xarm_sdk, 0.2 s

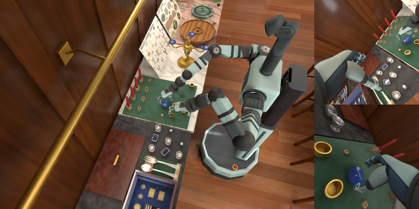R 590 132 65, 2 1 -100, 83 55 2, 66, tips 12 -1 105, 20 78 106, 5 79 105, -9 34 55. L 424 370 354, 0 0 -100, -100 -1 0, 81, tips 13 10 103, 18 -89 104, 3 -89 105, -11 -90 102. Base. Camera 298 975 1344, 22 -51 -83, -93 -36 -2
right.set_servo_cartesian([589.6, 132.4, 64.5, 178.6, -0.1, 123.5])
right.set_gripper_position(701)
right.move_thumb(12.1, -0.6, 104.5)
right.move_index(19.9, 78.4, 105.7)
right.move_middle(5.4, 78.5, 104.9)
right.move_ring(-8.6, 33.9, 55.0)
left.set_servo_cartesian([423.9, 369.7, 354.3, -180.0, 0.1, -89.7])
left.set_gripper_position(850)
left.move_thumb(12.6, 10.3, 103.3)
left.move_index(17.7, -89.0, 104.3)
left.move_middle(3.4, -89.5, 105.3)
left.move_ring(-10.5, -90.1, 102.1)
base.move(0.0, 0.0, 0.0)

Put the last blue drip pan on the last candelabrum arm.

right.set_servo_cartesian([590.2, 132.3, 46.6, 178.7, 0.0, 124.0])
right.set_gripper_position(699)
right.move_index(19.9, 78.6, 105.7)
right.move_middle(5.3, 78.7, 104.9)
right.move_ring(-8.6, 33.9, 54.5)
left.set_servo_cartesian([423.9, 369.8, 354.3, -179.9, 0.2, -89.7])
